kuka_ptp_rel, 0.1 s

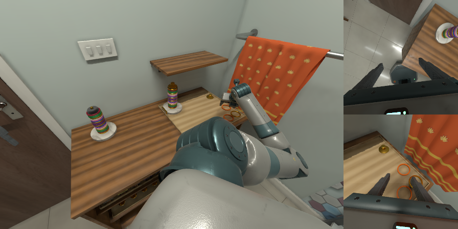R joints -52 27 86 114 39 -83 -144, 8 -863 88, 7 -64 -77, -99 -11 0, 77. L joints 100 10 -77 83 -81 105 -104, 601 -27 306, 0 0 -100, 0 -100 0, 128. Torso joints 631. Base. Head -66 41. Camera 86 -80 604, 30 -69 -66, -92 -40 0

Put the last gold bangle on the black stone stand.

R: PTP_REL {A1 -0.35, A2 -0.35, A3 0.63, A4 -2.47, A5 0.07, A6 1.11, A7 -1.02}
